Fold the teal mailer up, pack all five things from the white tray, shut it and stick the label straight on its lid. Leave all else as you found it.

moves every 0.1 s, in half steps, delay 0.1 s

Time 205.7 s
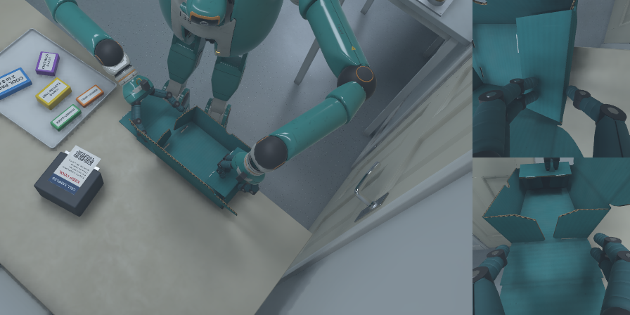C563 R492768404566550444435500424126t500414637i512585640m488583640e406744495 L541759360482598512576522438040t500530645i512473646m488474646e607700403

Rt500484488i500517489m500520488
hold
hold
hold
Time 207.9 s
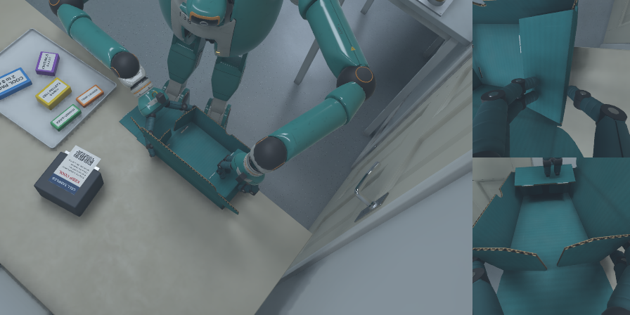C563 R503770396565550443434500425126t500405632i512599631m488590637e416750485 L541759359482598512576521438040t500531645i512474647m488474646e607700403

R502502497t500517509i500480512m500489506 Li500499499
Rt500516508
Rt500517509i500479510m500485506 Lt500495499
Rt500518509i500481508m500483507 Lt500493499
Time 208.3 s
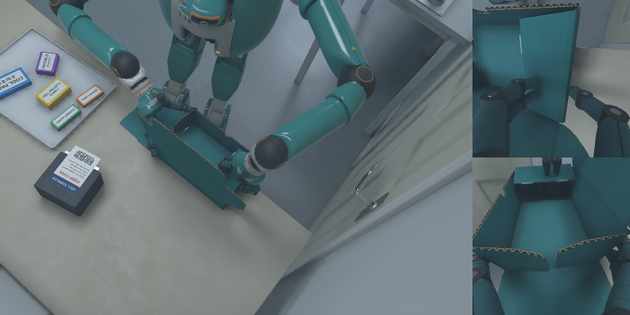C563 R503769396565550442434499425126t500415637i512588638m488584640e416750486 L541758359482598512576521438043t500534645i512474646m488474646e607699403

Rm500483506 Lt500492499
Rt500516507i500488505m500484506 Lt500491499
Ri500489505m500483506 Lt500490499
Lt500490499
Rm500482506 Lt500489499
hold
Lt500489498
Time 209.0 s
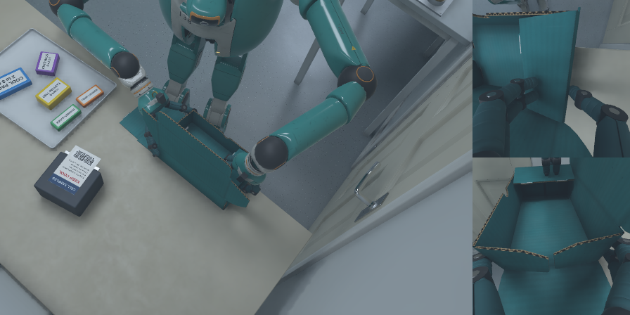C563 R503769396565550443434500425126t500415638i512584639m488582641e416749485 L541759359483598512576521438042t500533646i512473646m488474646e607699403

L496506502t500489498
Rt500515507i500490505m500481507 L498510503501500498500t500488497
L500514504
L500516504501500498500
Rt500515507m500479508 L500518504501498498500t500490498
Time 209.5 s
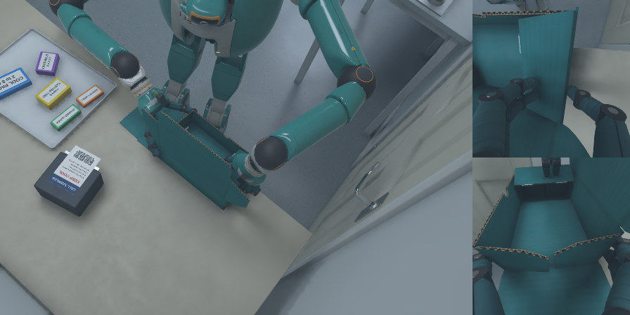C563 R502769396565550443434500425126t500415638i512584640m488582641e416749485 L542760359484598511576520438039t500529645i512473646m488474646e607700403

L501520505502498497500
hold
Rm500478508 Lt500493499
L497508505t500494499i500501500
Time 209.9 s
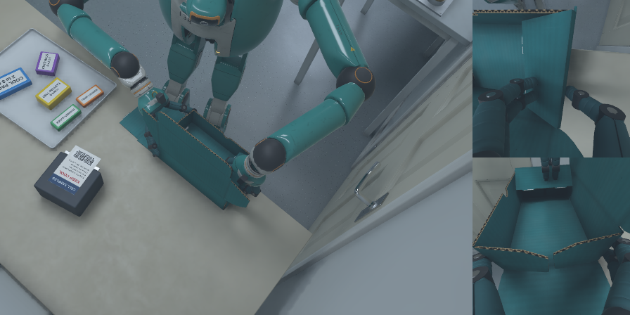C563 R502769396565550442434499425126t500414638i512584640m488581641e416750486 L543761359485598511577518439037t500527644i512473646m488473646e606700403

Rt500514507i500491504
Lt500495499i500502500
Rt500513506i500492503m500478507 L500514504
L501518505501502498500t500496500i500502501
Rt500512506i500494503m500479507 L503520507499502497500
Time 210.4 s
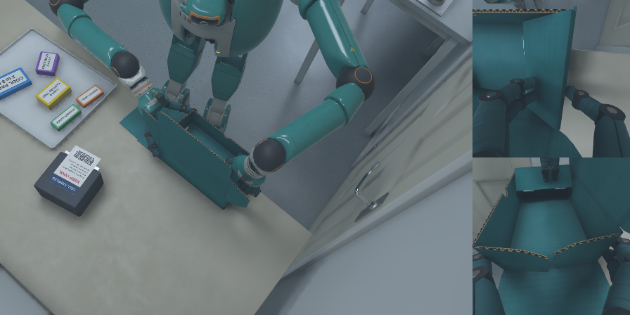C563 R502769396565550442434499425126t500414638i512583640m488581642e416750485 L543763359486598511577518439037t500527644i512473646m488473646e606701403

Ri500493503m500478507 L504518505498500496500t500497500
Rt500514507i500492504m500476508 L504518505498500496500i500501500
L503518507496500495500t500498500
L503518507496500495500
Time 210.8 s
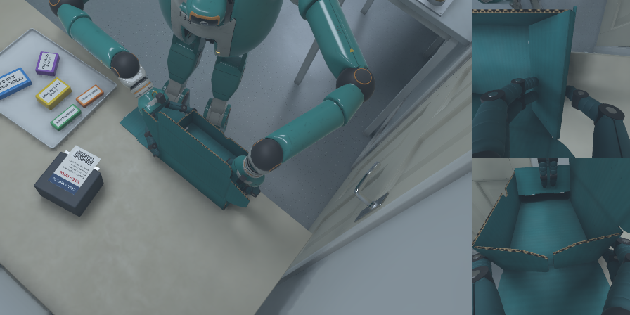C563 R502769396565550442434499425126t500414638i512583640m488581642e416750485 L544766360489599509578514439037t500528645i512474647m488473646e607702403

Rt500514506i500493503 L503518507496500495500t500499499
L501516505497500493500t500499499
Rt500512506i500494503 L502516504497500493500i500501499
Rt500513506m500475508 Lt500499500
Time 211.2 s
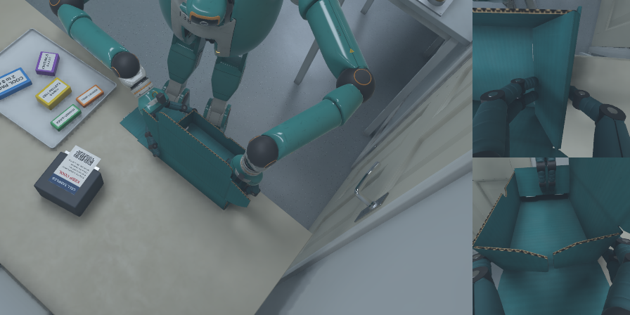C563 R503769396565550442434499425126t500414637i512583640m488581642e416750485 L544768361493600506578509438038t500529645i512474647m488473646e607702403

hold
Rt500514507i500493503m500474508 L502504501
Lt500499500
Rt500512506i500495502m500477507 Li500500501
Rt500509505i500497502m500481507 L500504500i500499500
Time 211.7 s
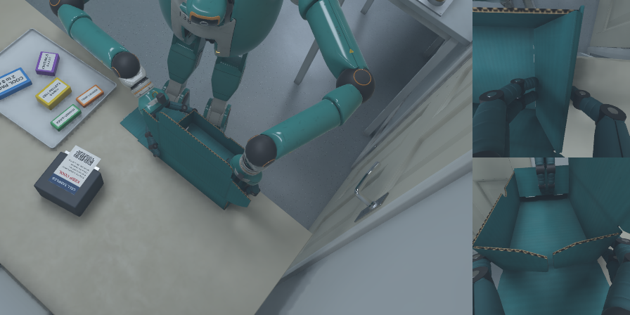C563 R503769396565550442434499425126t500413637i512583640m488580642e416750485 L544769361493600506578509438039t500530645i512473646m488473646e607702403

R504504500t500508505i500499501m500484506
Rt500507504i500500501m500487505
Rt500506503i500501500m500489504 L500502500t500499500i500501500
Rt500505503i500501499m500492503
Rt500503502i500502498m500495502
R503502499m500496502
Ri500496502m500496502
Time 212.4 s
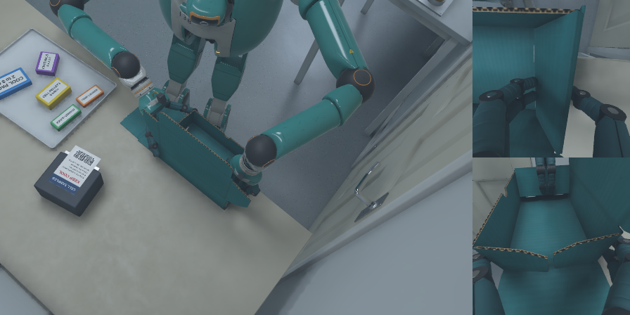C563 R503769396565550442434499425126t500412637i512586638m488582641e416750485 L544769361493600506578509438040t500530645i512473646m488473646e607702403

Rm500494502
Ri500494504m500493503
Rt500503502i500496502m500495502
Rt500501501i500499500m500499501
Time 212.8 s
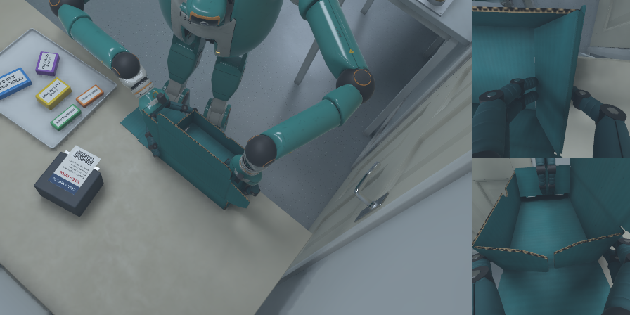C563 R503769396565550443434499425126t500412637i512585639m488582641e416750485 L544769361493600505578509438040t500530645i512473646m488473646e607702403

R503502502t500500499i500502499m500501500
hold
hold
Rt500501501m500499500
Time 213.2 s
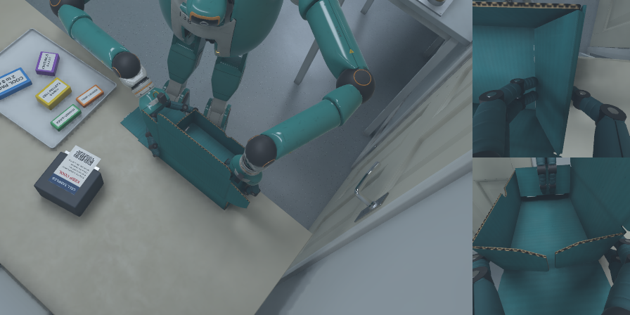C563 R503769396565550443434499425126t500411636i512588637m488585640e417750485 L544769361493600506578509438040t500530645i512473646m488473646e607702403

Rt500496498i500499500
Rt500499500i500497502m500497502
Rt500504502i500494503m500495503
Rt500507504
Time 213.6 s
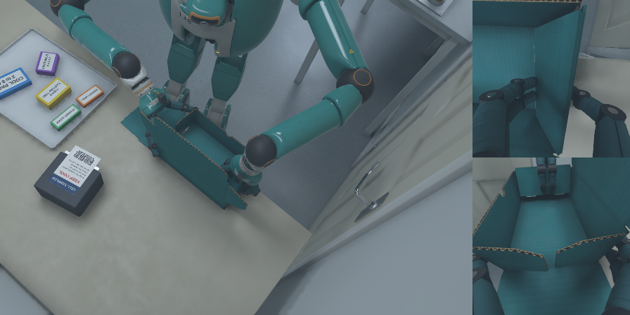C563 R503769396565550443434500425126t500408634i512589637m488585640e417750485 L544769361493600506578509438040t500530645i512473646m488473646e607702403

Rt500512506i500490505m500490504 Lt500498499
Rt500518509i500485507m500484506 Li500501501
R501502498t500518508i500484507m500483506
Rm500483507
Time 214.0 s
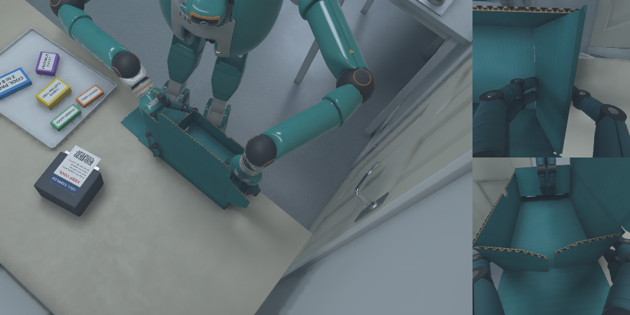C563 R503769396565550442434500425126t500414637i512584640m488582641e416750485 L544769361493600506578509438040t500530645i512473647m488473646e607702403

Ri500488505
Rt500515507
Rt500514507i500489505m500484506 Li500500499
Rt500510505i500493504m500489505 Lt500498500
Rt500506503i500496502m500492503
Rt500503502i500498501m500494503
Rt500500501i500500501m500496501
Rt500499500i500501500m500497501 Lt500497500
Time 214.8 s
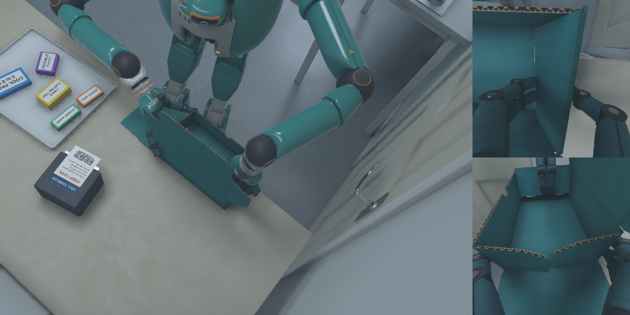C563 R503769396565550442434500425126t500413637i512585639m488582641e416750485 L544769361493600506578509438040t500531645i512473646m488473646e607702403

Rt500499500i500501500m500498501
Rt500499499i500501499m500499501
Rt500499499i500501499m500499501
hold
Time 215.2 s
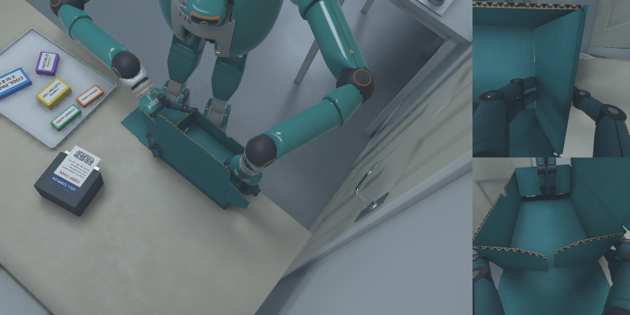C563 R503769396565550443434500425126t500409635i512588638m488584641e417750485 L544769361493600506578509438040t500530645i512473646m488473646e607702403

Rm500499500
Rt500503502i500497501m500497501 Li500501500
Rt500505503i500496502m500496502
Rt500508504i500494503m500494503 Lt500496500i500502500
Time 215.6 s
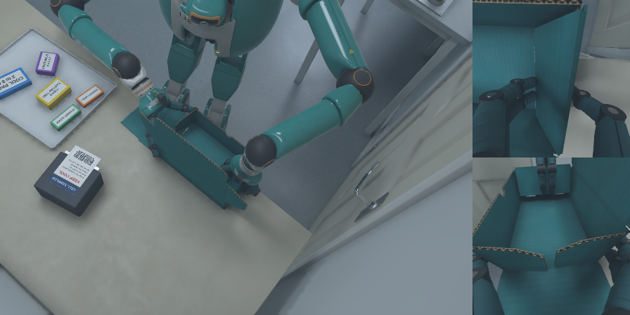C563 R503770396565550443434500425126t500409635i512588637m488584640e417750485 L544769361493600505578509438040t500530645i512473646m488473646e607702403

Rt500510505i500493504m500492504 L500506500496500495500t500488497i500509498m500508498
Ri500492504m500491504 L501510498490500489500t500480494i500515496m500515497
Ri500493504m500491504 L501512498488500486500t500477492i500517495m500517495
L497510501487500483500t500478492i500515495m500515496
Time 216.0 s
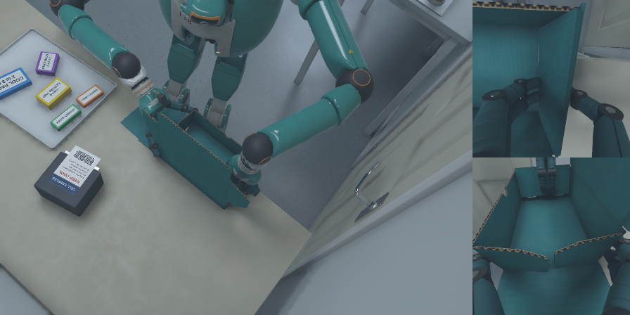C563 R503769396565550443434500425126t500413637i512585639m488583641e416750485 L546771360501600499579499438020t500521643i512484644m488484644e606702403

Ri500496503 L496508502491500488500t500481493i500511497m500511497
L496504502496500495500t500483494i500508499
Rt500505503i500496502 L496502502t500484494m500506499
L496502502503502502500t500484494i500506499m500506499
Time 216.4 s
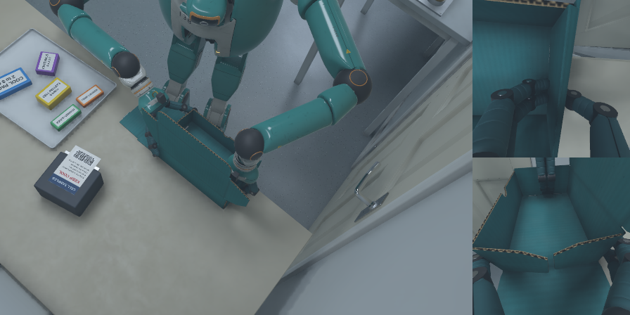C563 R503769396565550442434500425126t500413637i512586639m488583641e416750486 L546771359507600495579491439006t500514642i512491643m488491643e605702402

Rt500504502i500497501m500494503 L497502501504502505500t500484494i500507498m500507498
Rt500503502 L500500500505500508500t500484494i500508498m500508498
Ri500498501 L501500498508500510500i500509497m500509497
Rt500504503i500497502m500493504 L502500497510502511500t500484493i500510496m500510496
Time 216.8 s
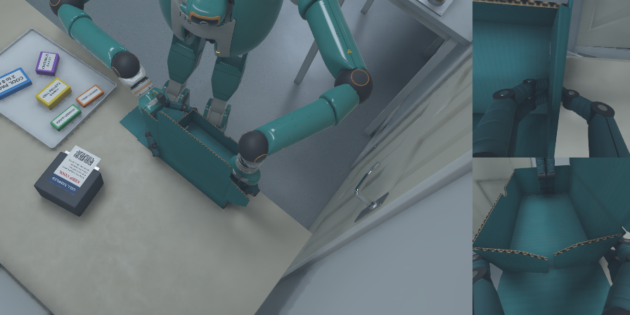C563 R503770396565550443434500425126t500412636i512585639m488583641e416750486 L547771359502600499579498438004t500512642i512491644m488491644e606702403

Rt500505503 L502500497509500512500i500511495m500512495
Rm500493503 L505500496507500511500i500512495
Rt500503502i500498501m500494502 L504500498506500509500
Rt500501501i500499501m500496502 L502500497504500505500t500485494m500513495
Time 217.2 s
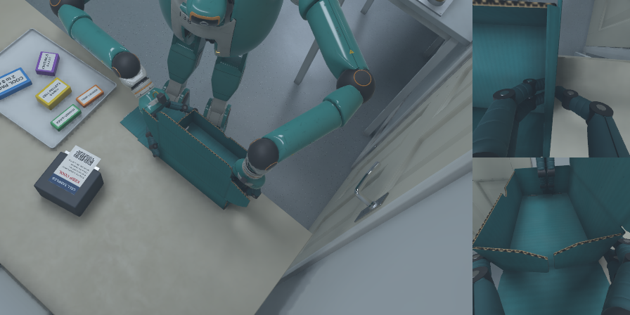C563 R503769396565550442434500425126t500413637i512586639m488583641e417750485 L548771359494600504578507438004t500511642i512490645m488490644e608703403

Rt500500501i500501500m500497502 L501500498
Rt500500501
Rt500499500m500497501 Li500514494m500515493
Rm500498501
Rt500500499
Rt500499499i500499500m500499500 L500502500502500501500
Rm500499500
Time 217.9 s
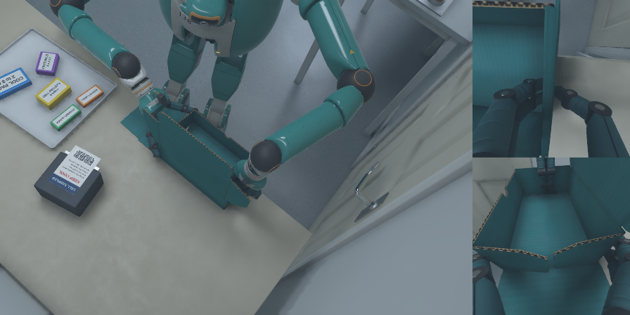C563 R503769396565550443434500425126t500410636i512587639m488584641e417750485 L548771358493600505578508438004t500511643i512490645m488490645e608703403

hold
hold
Rt500497498i500503499m500504499 L500504500
Rt500493494i500510494m500512493 L500506500e498494499
Rt500490491i500515491m500517489 L500508500
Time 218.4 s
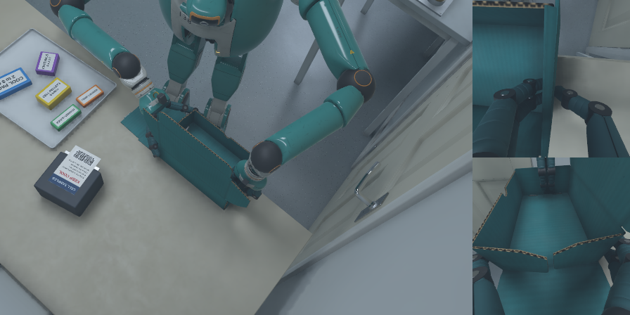C563 R503769396565550443434500425126t500408635i512588638m488586640e417750485 L548771358493600505578509438003t500511643i512490645m488490645e608703403

R497500501t500491492i500513491m500515489 L500512500
R489500507
R480498514500498500500
R476494520i500501499
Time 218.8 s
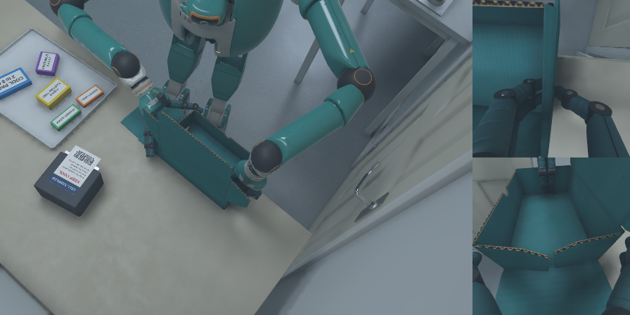C563 R502769397565550443434500425126t500399626i512602629m488601629e415749487 L548771358493600505578509438003t500510643i512490645m488490645e608702403

R474490527500498500500
R475486534
R478482536
R485488524
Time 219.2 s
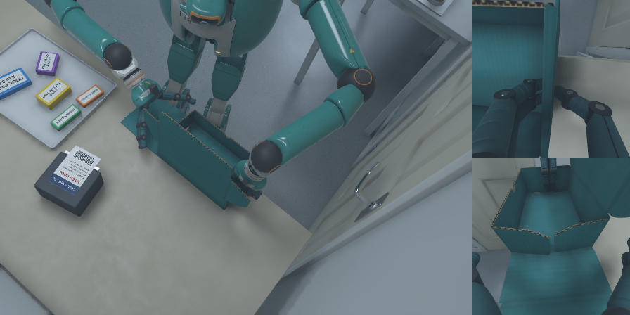C563 R496767404566550444435499424126t500398626i512602628m488601629e409747494 L548771358493600505578509438003t500510643i512490645m488490645e608702403

hold
hold
hold
hold
hold
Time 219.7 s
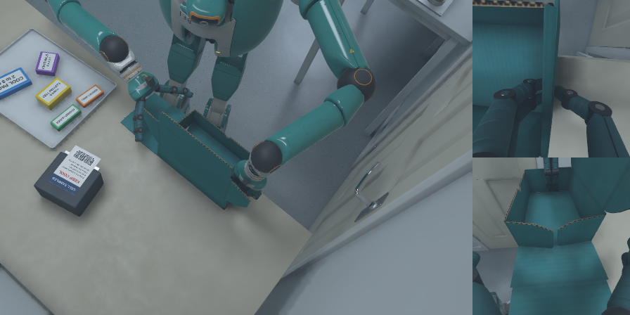C563 R495766406566550444435500424126t500398626i512602628m488601629e408746495 L548771358493600505578509438003t500510643i512490645m488490645e608702403

Rt500503503i500497503m500498502
Rt500511509i500488509m500489508 Lt500487494m500516492
Rt500520516i500478515m500479515
Rt500523516i500475515m500476515
Rt500518512i500481511m500481511
hold
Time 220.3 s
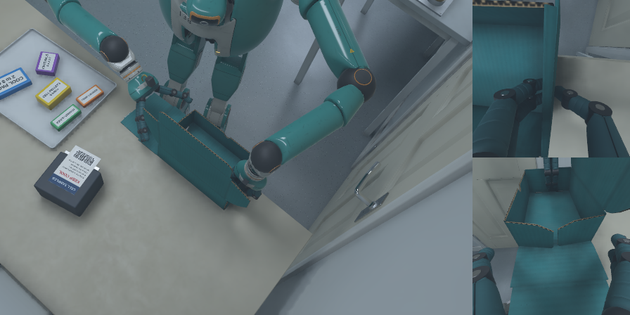C563 R495766406566550444435500424126t500418641i512581643m488582643e408746495 L548771358493600505578509438003t500511643i512490645m488490645e608702403

hold
hold
Rt500504500i500496500m500496500
Rt500512500i500488500m500488500
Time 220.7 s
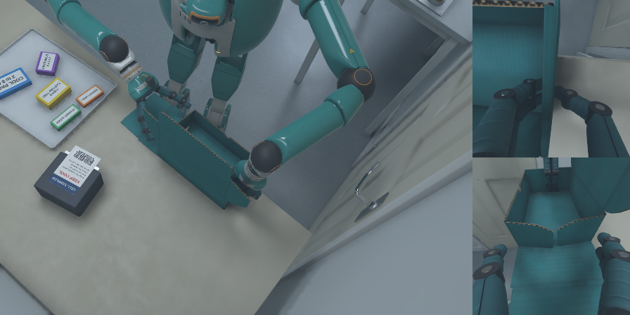C563 R495766406566550444435500424126t500425646i512574647m488574647e408746495 L548771358493600505578509438003t500511643i512490645m488490645e608702403

Rm500488500
Rt500510500i500490500m500489500
Rt500507499i500490499m500489499
Rt500506500i500489500m500489500
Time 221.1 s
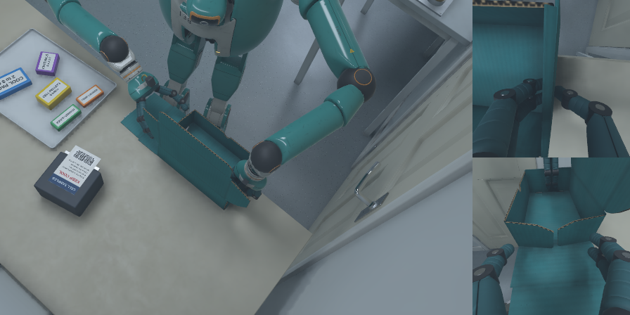C563 R495766406566550444435500424106t500438646i512561647m488561647e408746495 L548771358493600505578509438003t500511643i512490645m488490645e608702403

Rt500506500i500496500m500496500
Rt500506500i500495500m500496500
Rt500498500i500498500
Rt500505501i500491500m500490500
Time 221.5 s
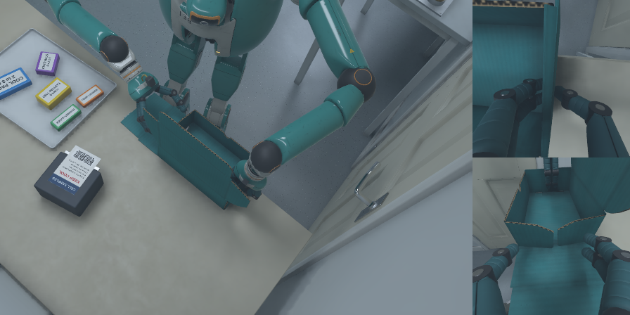C563 R495766406566550444435500424091t500445646i512553647m488553647e408746495 L548771358493600505578509438003t500511643i512490645m488490645e608702403

Rt500503500i500499500m500499500
Ri500498500m500498500 Lt500487495i500515493
R500498500i500502500m500503500
R502482501499498497500
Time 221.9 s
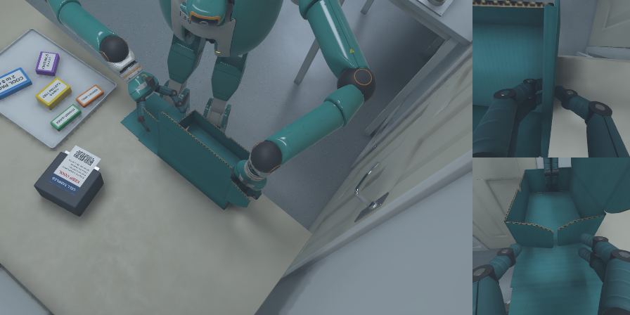C563 R495766406566550444435500424084t500448646i512549647m488549647e408746495 L548771358493600505578509438003t500511643i512490645m488490645e608702403

R503462502498498496500
R505452503496498495500e488484493
R506450501494498494500e491484492
R512456491494498494500e499492486
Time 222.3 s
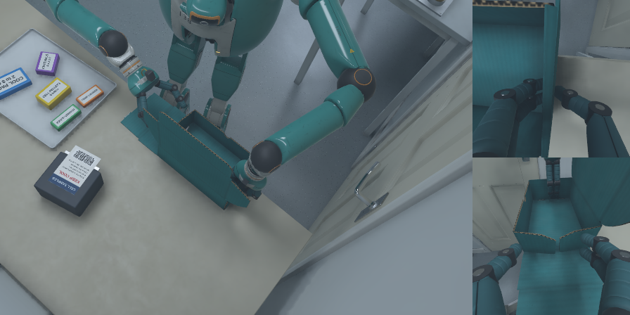C563 R496757407568547443436500423085t500448646i512550647m488550647e406743493 L548771358493600505578509438003t500511643i512490645m488490645e608702403

R521464480493498496500
R533480469490496496500
R540492457488496497500
R547498449487496499500
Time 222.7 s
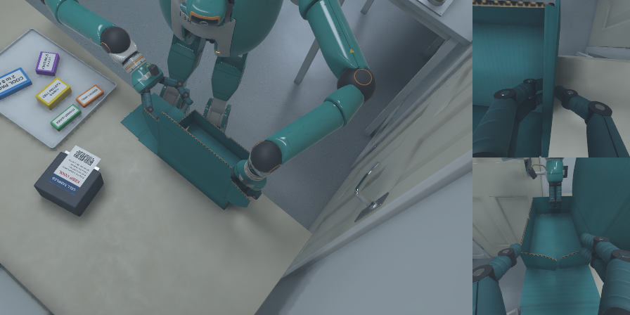C563 R502751402571541442438497422085t500448646i512550647m488550647e411744486 L548771358493600505578509438003t500511643i512491645m488490645e608702403

R549498446487496499500
R551500447489496498500
R551502447491496499500
R554506446494498499500
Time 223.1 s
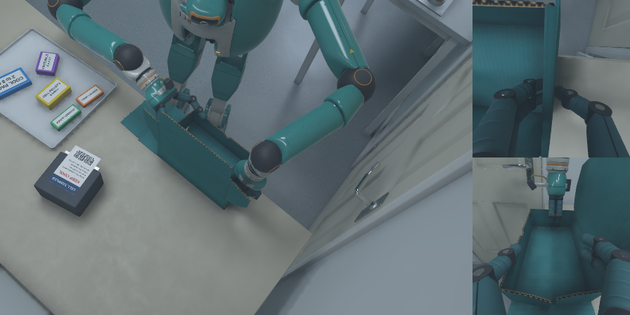C563 R513750390573535441441490420085t500448646i512550647m488550647e421746475 L548771358493600505578509438003t500511643i512491645m488490645e608702403

R557508446
R558508444498500499500
R559508445497500498500e557492453
R557508448e557490457
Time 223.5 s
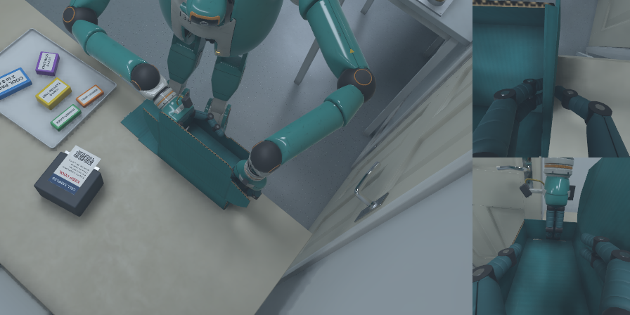C563 R526752378574532441441489420085t500448646i512550647m488550647e433745465 L548771358493600505578509438003t500511643i512491645m488490645e608702403

R551506451e555488463
R543504461501502498500e547488470
R535504470
R533504473
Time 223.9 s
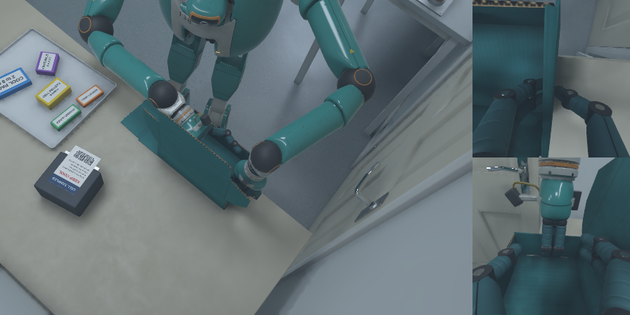C563 R537753369574531441441489420085t500448646i512550647m488550647e444743458 L548771358493600505578509438003t500511643i512491645m488490645e608702403

R533502473
R533502473
R530502474 Lt500488495m500517491
R519502481
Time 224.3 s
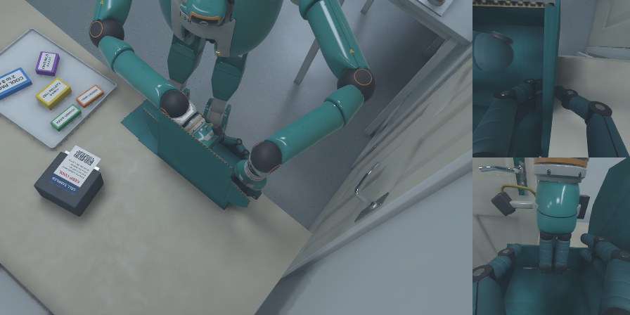C563 R544753363574531441441489420085t500448646i512550647m488550647e452740453 L548771358493600505578509438003t500511643i512491645m488490645e608702403

hold
hold
hold
R505502496
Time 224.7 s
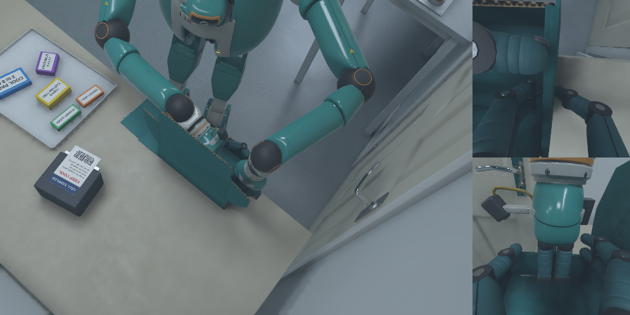C563 R545753362574531440441489420085t500448646i512550647m488550647e453739453 L548771358493600505578509438003t500511643i512491645m488491644e608702403

R510504492
R507508493
R502510497
R498512499
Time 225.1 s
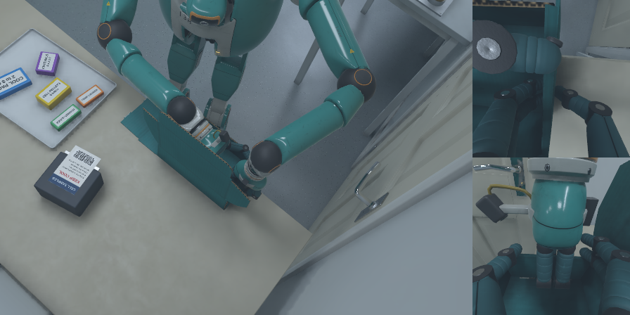C563 R547754361574531440441489420085t500448646i512550647m488550647e455739452 L548771358493600505578509438003t500511643i512491645m488491644e608702403

R500510500
R500512500
R500514500
R498516499499500502500
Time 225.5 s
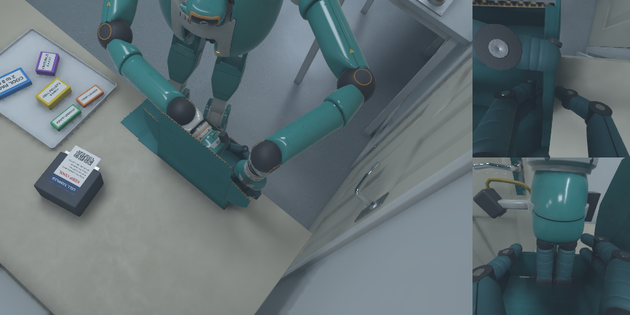C563 R547755361574530440440490420085t500448646i512550647m488551647e455739452 L548771358493600505578509438003t500511643i512491645m488491644e608702403

R499520497
hold
hold
Rt500499499
hold
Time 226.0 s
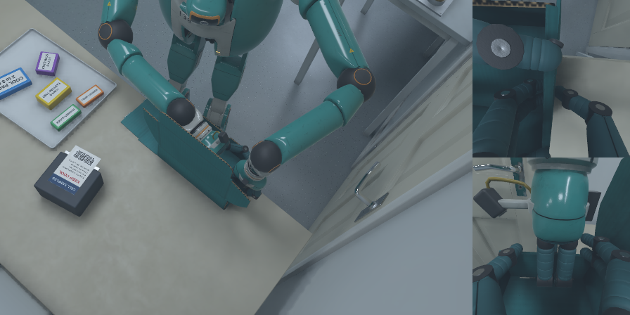C563 R547755361575529440440490420085t500449646i512550647m488551647e455740453 L547771358493600505578509438003t500511643i512491645m488491644e608702403

Rt500498499
Rt500498500
R497516498t500500501
R498510499t500505501i500497500m500496500
R498502499t500510501i500493500m500492501
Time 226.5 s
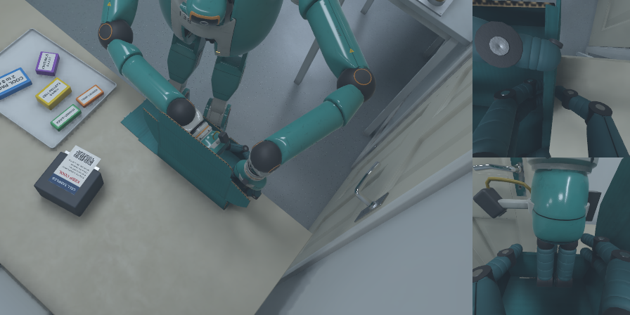C563 R547755361575529440440490420085t500449645i512550647m488551646e455740453 L547771358493600505578509438003t500511643i512491645m488491644e608703403

R498494496t500514500i500490500m500489500
R495488497
R485486509501500503500t500504500i500497500m500495500
R472492523504500505500t500489500i500507500m500507500
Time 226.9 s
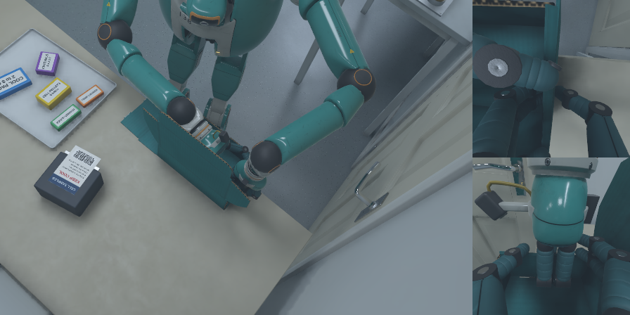C563 R546753361574531440441489420062t500462645i512541647m488542647e453740453 L547771358493600505578509438003t500511643i512491645m488491644e608702403

R476498520504500505500m500508500
hold
hold
R501502498
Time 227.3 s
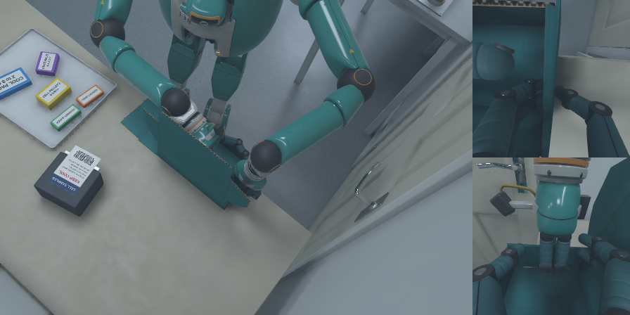C563 R542753364573534441441489420080t500451646i512548647m488548647e450740454 L547771358493600505578509438003t500511643i512491645m488491644e608702403

L501500498
hold
hold
R500500500 L500502500
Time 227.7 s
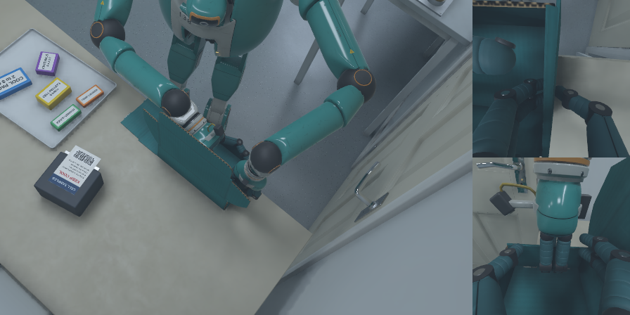C563 R542753364573534441441489420082t500450646i512549647m488549647e450740454 L548771358493600505578509438004t500512643i512491645m488491644e608702403

hold
R495502504502500501500 L500504500
R484504514504500505500 L502508501
R479506520511502509500 L502510501
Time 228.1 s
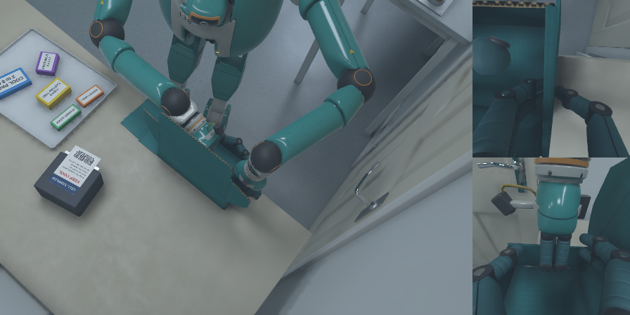C563 R541753366573536441441489420082t500450646i512549647m488549647e448741455 L548771358493600505578509438004t500512643i512491645m488491644e608702403

R481510516519502514500
R483514513525504517500
R484516511528504519500 L502510501
R484518511527504521500
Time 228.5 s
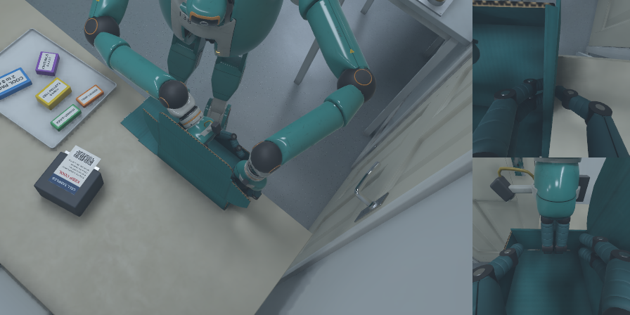C563 R536756369565554447440495420082t500450646i512549647m488549647e446736453 L548771358493600505578509438003t500511643i512491645m488491644e608702403

R484516511527504521500
R488518509524504519500
R495524504520502517500
R499530502516500517500
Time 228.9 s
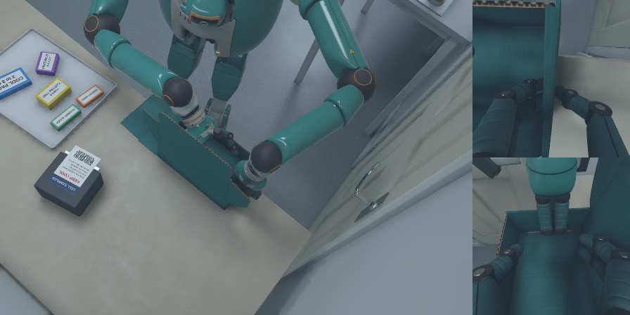C563 R533760371555571457438500421082t500450646i512549647m488549647e449731449 L548771358493600505578509438003t500511643i512491645m488491644e608702403

R501530498514500516500
R501524498509500512500
R501512498503500507500
hold
